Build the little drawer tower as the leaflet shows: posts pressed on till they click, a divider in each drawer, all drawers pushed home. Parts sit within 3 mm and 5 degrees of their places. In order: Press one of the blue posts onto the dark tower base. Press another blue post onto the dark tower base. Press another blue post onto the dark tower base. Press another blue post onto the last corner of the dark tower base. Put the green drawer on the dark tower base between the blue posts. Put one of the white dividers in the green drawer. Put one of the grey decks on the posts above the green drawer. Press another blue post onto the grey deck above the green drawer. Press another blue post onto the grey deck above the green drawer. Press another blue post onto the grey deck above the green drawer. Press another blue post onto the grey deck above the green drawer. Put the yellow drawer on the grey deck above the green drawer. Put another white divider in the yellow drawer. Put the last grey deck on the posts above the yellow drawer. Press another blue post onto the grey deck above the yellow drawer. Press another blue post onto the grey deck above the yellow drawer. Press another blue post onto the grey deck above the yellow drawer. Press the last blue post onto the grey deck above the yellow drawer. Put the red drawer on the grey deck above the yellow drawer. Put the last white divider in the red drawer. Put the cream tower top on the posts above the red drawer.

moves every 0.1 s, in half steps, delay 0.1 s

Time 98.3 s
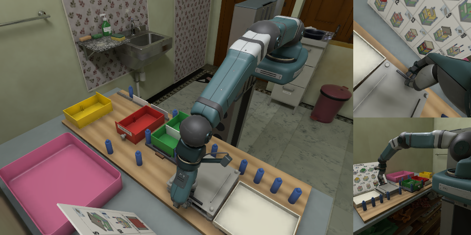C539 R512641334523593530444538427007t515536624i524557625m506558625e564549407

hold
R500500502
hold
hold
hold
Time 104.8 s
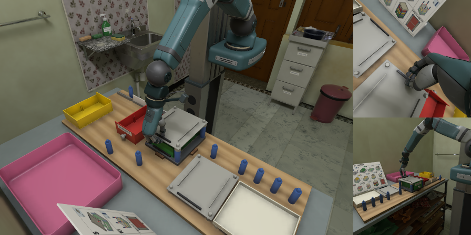C539 R488630385525592531443539428007t515536624i524557625m506558625e532518448

R500500502
hold
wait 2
R500500500500500500500t501509497i500496498m500496498
Rt500499500i500499500m500499500
Rt500498500i500502500m500502500
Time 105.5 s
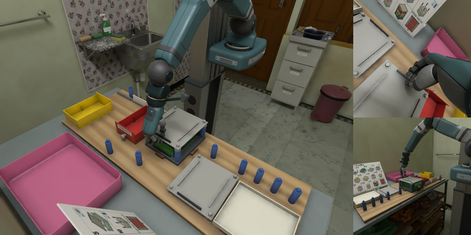C539 R488630385524593529442538427007t515535624i524558625m506558625e533517448

Rt500497500i500505500m500505500
Rt500492500i500510500m500510500
Rt500491500i500510500m500509500
R500500500t500494500i500506500m500505500
Rt500498500i500501500
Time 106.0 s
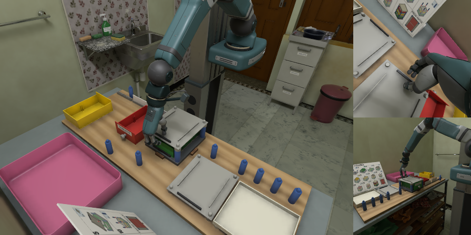C539 R488630385524593529442538428026t515526624i523568625m506568625e533517448

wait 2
R500492500
R500476500
R506464501t500497500i500503500m500503500
R515464501499498502500
R533472502493494506500
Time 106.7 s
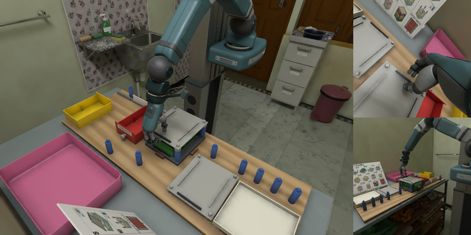C539 R488627385524593529442538427027t515525624i523568625m506568625e534514450

R560484502488490509500
R581494503486488512500
R591502503482484512500
R597510501480484513500
R597516503482484510500
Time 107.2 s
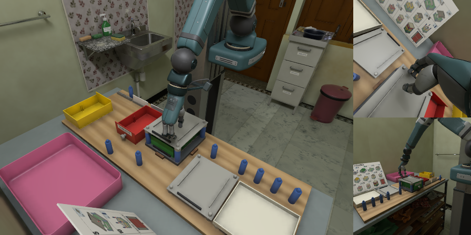C539 R505623385513597520448524418033t515523624i524571625m506571625e544503454

R596522504482482510500
R595528502481482509500
R582528501483486506500
R560520500487490505500
R535512500492492502500
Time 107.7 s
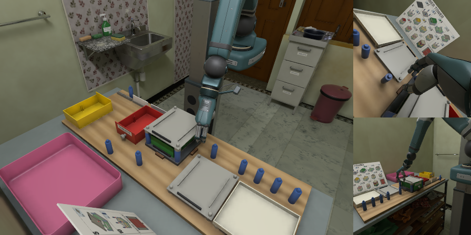C539 R529629386501600504460504409033t515523624i524571625m506571625e554499454

R516506500
hold
hold
R502500500500500500500
R500500500
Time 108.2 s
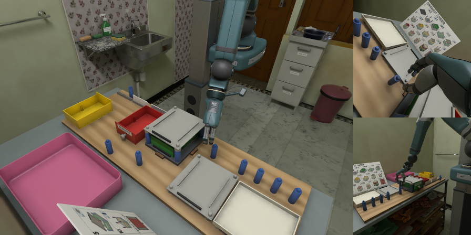C539 R533630386500600500463500407033t515523624i524571625m506571625e556500452

hold
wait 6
R509510496500498500500
R519520493500496500500
R525532492500494500500
R527540492500494500500t500501500
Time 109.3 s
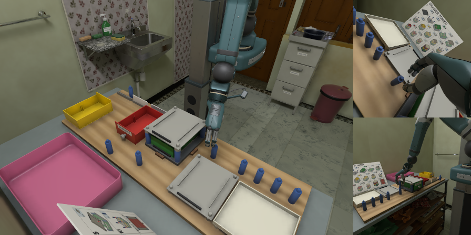C539 R536633385500600500465500406033t515523624i524571625m506571625e556501451

R518538496500496500500t501509499i500496500m500496499
R508530498t500503500i500497500m500497500
R502518500t501511498i500495499m500494499
Rt500498500i501500500m500499500
Ri500501500
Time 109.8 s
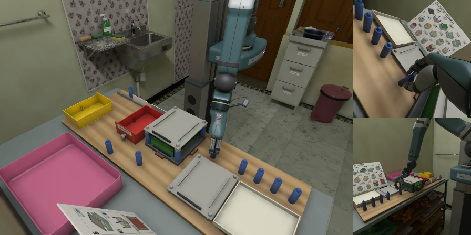C539 R539641384500600500467500406021t515530623i524566625m506566625e556507444

Rt500500501i500497501m500496501
Ri500496500m500496500
Ri500495500m500495500
Rt500504500i500494500m500495500
Rt500499500m500499500
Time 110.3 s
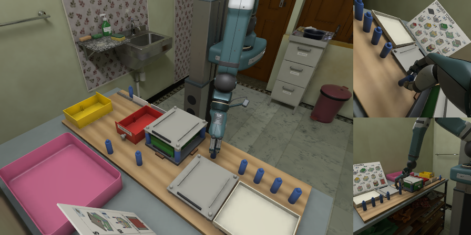C539 R539641384500600500467500406018t516530624i524563625m506563625e556507444

Ri500494500m500501500
Rt500502499i500498499m500498499
Rt501516496i499494498m500492497
Rt502525492i498491496m499488495
Rt502521493m499490496
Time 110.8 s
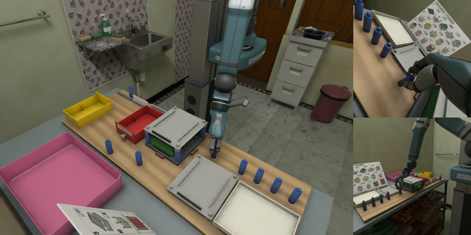C539 R539641384500600500467500406014t516531624i524559625m507561625e556507444

Rt502522492i498490496m499488495
hold
hold
R499482502
R495462505
R486442518500504500500
